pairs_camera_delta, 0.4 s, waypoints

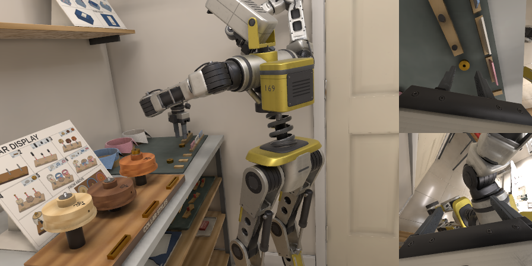R 292 -321 1357, 68 67 -29, 16 -52 -84, 110. L -91 14 1545, 11 96 26, 68 12 -72, 45. Base. Camera 467, -11 -96 -26

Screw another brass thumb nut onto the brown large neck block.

R: position x=+0 y=+0 z=+0 | L: position x=+2 y=+39 z=+14 rotation rx=+0.3 ry=+0.1 rz=-0.1 | base forward=+0 left=+0 turn_left=+0.0
